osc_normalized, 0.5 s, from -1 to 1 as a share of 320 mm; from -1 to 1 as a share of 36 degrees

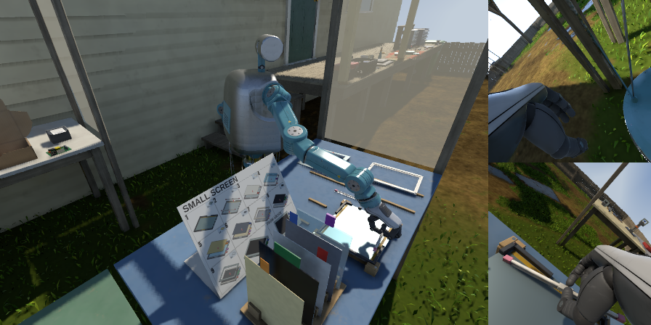R 186 -863 907, 4 2 -100, 50 -86 0, 0, tips 17 35 106, 19 54 108, 6 44 63. L 90 256 566, 0 0 -100, -98 21 0, 40, tips 15 -19 125, 21 -75 125, 4 -75 126. Base. Camera -393 -1308 1552, 21 84 -50, 96 -27 -4

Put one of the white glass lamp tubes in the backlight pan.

[0.033, 0.013, -0.029, 0.103, -0.143, -0.132, 1.00, 0.000, 0.000, 0.000, 0.000, 0.000, 0.000, 0.000, 0.000, 0.000, 0.000, 0.000, 0.000, 0.000, 0.000, 0.000, 0.15, 0.000, 0.000, 0.000, 0.000, 0.000, 0.000, 0.000, 0.000, 0.000, 0.000, 0.000, 0.000]
